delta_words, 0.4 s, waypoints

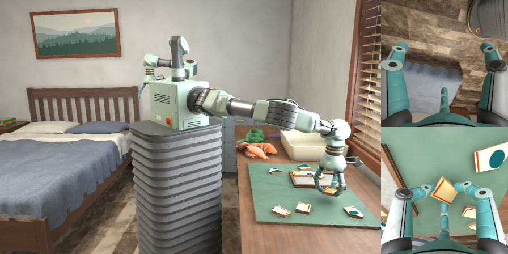R 534 524 1062, -1 100 1, -69 0 -72, 45, tips 0 -29 146, 27 15 147, -27 16 146. L -272 261 1975, 0 100 0, 56 0 -83, 142, tips 0 82 147, 71 -41 147, -71 -41 147. Base. Camera 584, -1 23 97, 100 3 0

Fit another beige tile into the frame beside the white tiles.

R right 53 up 7 away 122 cw 29 close 15t500506498i492495497m507498498 L right 0 tipaway 0 B500500500
